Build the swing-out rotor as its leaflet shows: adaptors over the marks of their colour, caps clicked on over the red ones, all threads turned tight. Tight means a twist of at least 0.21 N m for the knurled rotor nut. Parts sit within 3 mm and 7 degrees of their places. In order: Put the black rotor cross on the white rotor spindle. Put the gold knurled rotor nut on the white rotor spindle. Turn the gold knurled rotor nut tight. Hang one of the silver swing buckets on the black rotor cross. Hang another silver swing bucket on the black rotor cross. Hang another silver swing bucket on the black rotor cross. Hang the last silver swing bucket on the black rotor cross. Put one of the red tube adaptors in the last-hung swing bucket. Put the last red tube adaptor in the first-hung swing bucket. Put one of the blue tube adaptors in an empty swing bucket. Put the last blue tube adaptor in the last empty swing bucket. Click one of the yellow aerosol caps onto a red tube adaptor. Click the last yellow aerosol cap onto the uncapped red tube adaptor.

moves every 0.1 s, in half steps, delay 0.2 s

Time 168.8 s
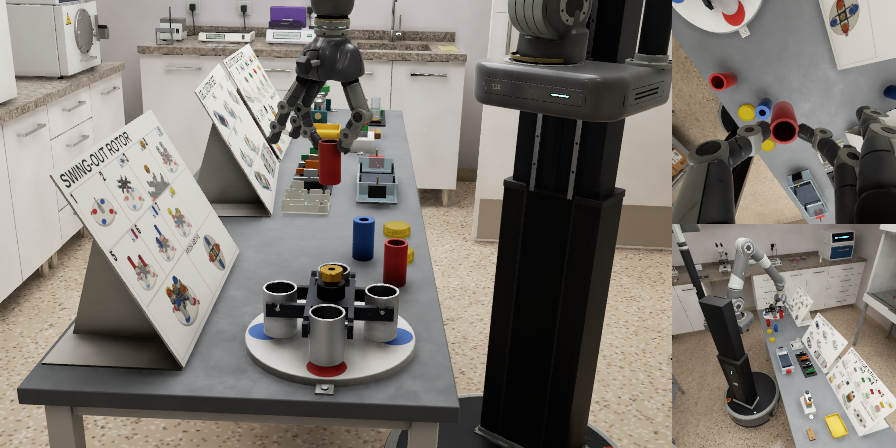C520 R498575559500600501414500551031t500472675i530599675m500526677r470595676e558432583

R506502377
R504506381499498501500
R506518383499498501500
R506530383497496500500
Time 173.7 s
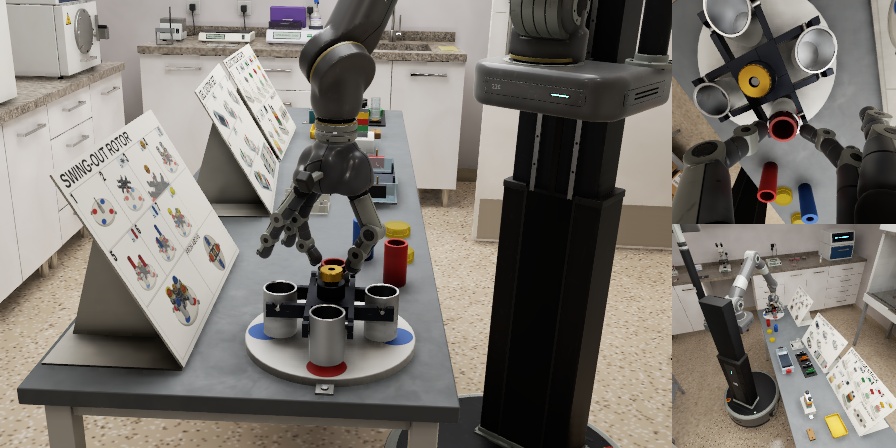C520 R500605504500600500412500548041t500467675i530608669m500531678r470605671e545459548

Rt500499500i500506494
R501496501i500505496r500507494
R501488501
R501474501500498500500
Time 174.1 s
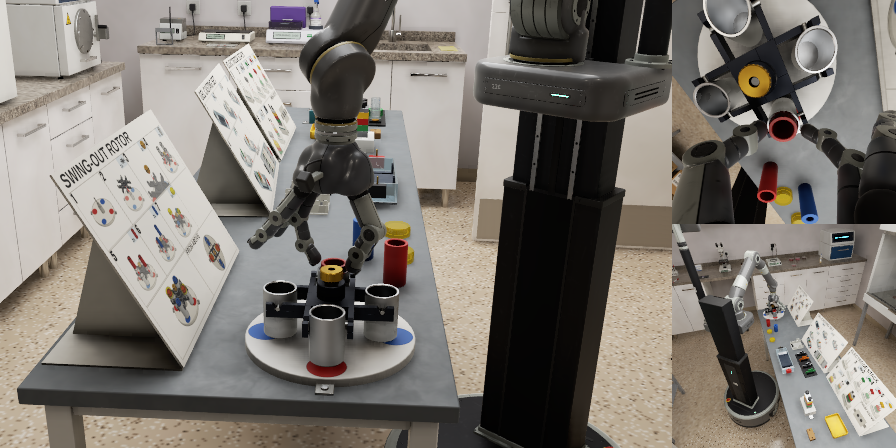C520 R500605504500600500412500548044t500466675i530619662m500533678r470622659e545459548

R504462504i500504496
R514462517500498500500t500497500m500503500
R526472533500496500500i500504497
R539482551500492500500i500505496m500502500
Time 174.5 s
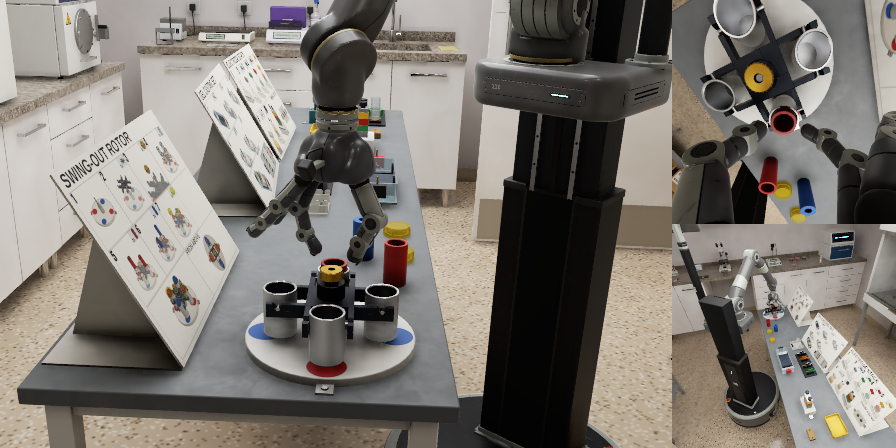C520 R501598505500600500412500548044t500465675i530622660m500533678r470624657e548454551

R553492571501488499500i500503497
R564498583501488499500
R568500587500488500500
R564502583500488500500i500503498e518466543
